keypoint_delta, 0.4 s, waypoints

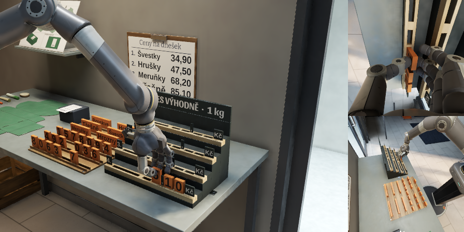R -69 583 1045, 11 98 16, 57 -19 80, 7, tips 0 0 170, 30 37 178, 0 31 179, -30 37 178. Camera 1517, 0 34 94, 100 0 0

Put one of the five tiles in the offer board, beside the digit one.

R500511500505498506496501494t500502499i500500500m500496499r500500500
